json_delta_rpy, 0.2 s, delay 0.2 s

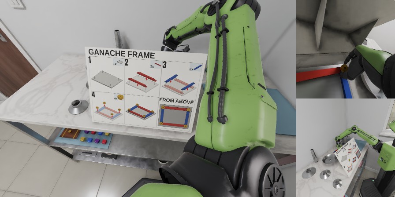R 477 -404 43, 0 0 -100, -3 100 0, 18, tips 14 25 125, 18 71 126, 6 45 69, -10 42 62. Base. Head -38 48. Camera 112 -49 448, 53 -41 -74, -62 -79 0

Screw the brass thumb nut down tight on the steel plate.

{"arm": {"grip": 0.00, "thumb": {"thumb_x": 5.1, "thumb_y": 5.9, "thumb_z": -0.7}, "index": {"index_x": -4.1, "index_y": -6.3, "index_z": -0.9}}}
